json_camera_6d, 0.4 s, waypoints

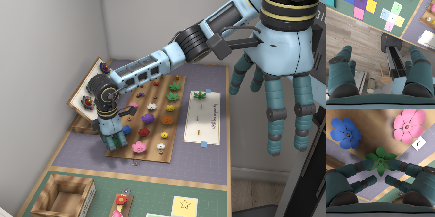R -160 119 972, 2 78 62, 49 54 -69, 23, tips 19 -19 109, 19 20 109, -19 15 107, -19 -15 107. L 144 4 433, 2 78 62, -20 -60 77, 112, tips 19 66 131, 19 -66 131, -19 -66 131, -19 66 131. Base. Camera 715, -2 -78 -62
{"right": {"position": [-0.160, 0.119, 0.972], "rotation": [0.873, -0.313, 0.374, 0.487, 0.535, -0.690], "gripper": 0.023, "thumb": [0.019, -0.019, 0.109], "index": [0.019, 0.020, 0.109], "middle": [-0.019, 0.015, 0.107], "ring": [-0.019, -0.015, 0.107]}, "left": {"position": [0.144, 0.004, 0.433], "rotation": [-0.979, 0.145, -0.145, -0.204, -0.605, 0.770], "gripper": 0.112, "thumb": [0.019, 0.066, 0.131], "index": [0.019, -0.066, 0.131], "middle": [-0.019, -0.066, 0.131], "ring": [-0.019, 0.066, 0.131]}, "base": [0.000, 0.000, 0.000]}

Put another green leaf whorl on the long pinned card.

{"right": {"position": [-0.032, 0.052, 1.038], "rotation": [0.903, -0.282, 0.323, 0.428, 0.554, -0.713], "gripper": 0.009, "thumb": [0.019, -0.016, 0.107], "index": [0.019, 0.015, 0.107], "middle": [-0.019, 0.015, 0.107], "ring": [-0.019, -0.015, 0.107]}, "left": {"position": [0.144, 0.003, 0.433], "rotation": [-0.979, 0.143, -0.146, -0.204, -0.604, 0.771], "gripper": 0.112, "thumb": [0.019, 0.066, 0.131], "index": [0.019, -0.066, 0.131], "middle": [-0.019, -0.066, 0.131], "ring": [-0.019, 0.066, 0.131]}, "base": [0.000, 0.000, 0.000]}
